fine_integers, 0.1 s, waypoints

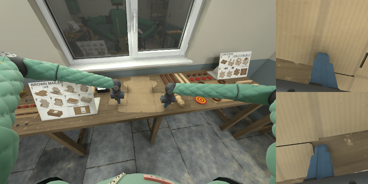R 658 -245 12, 0 0 -100, 9 -100 0, 0. L 700 174 15, 0 0 -100, 1 -100 0, 0. Base. Head 0 43. Camera 148 -1 670, 72 0 -69, 0 -100 0
65759,-24484,1202,31357,1451,5,0,70019,17442,1494,-31381,-166,-44,0,0,0,0,4,7495

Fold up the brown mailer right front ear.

65593,-24564,1129,31360,1457,-3,2,69841,17379,742,-31376,-167,-45,0,-3,-4,-8,84,7425
